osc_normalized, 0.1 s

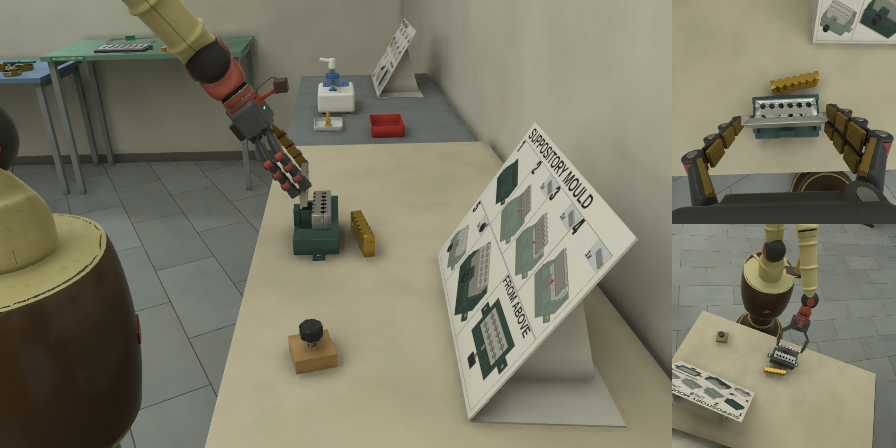R 546 107 1016, 54 -18 -82, -32 -95 0, 120. Base. Camera 280 -896 1426, 28 85 -45, 94 -33 -2

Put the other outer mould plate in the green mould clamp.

[0.002, -0.010, -0.031, 0.000, 0.000, 0.000, -0.63, 0.000, 0.000, 0.000]
